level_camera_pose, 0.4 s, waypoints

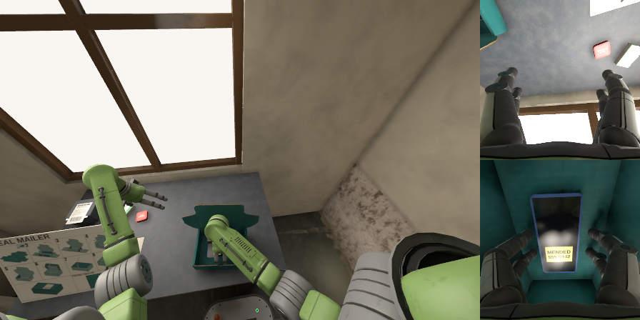R -84 851 244, 0 100 0, 1 0 -100, 85, tips 18 -49 147, 18 52 147, -18 53 147, -18 -49 146. L -407 630 370, 9 97 23, -99 6 13, 126, tips 18 74 147, 18 -74 147, -18 -74 147, -18 74 147. Base. Camera 871, 0 71 71, 100 0 0
R479713311500600500501500400085t500500500i500500500m500500500r500500500 L398658343509597523401506513126t500500500i500500500m500500500r500500500 B500500500

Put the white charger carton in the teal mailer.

R481693309504600501500501400083i500497500m500497500r500499500 Lt500499500
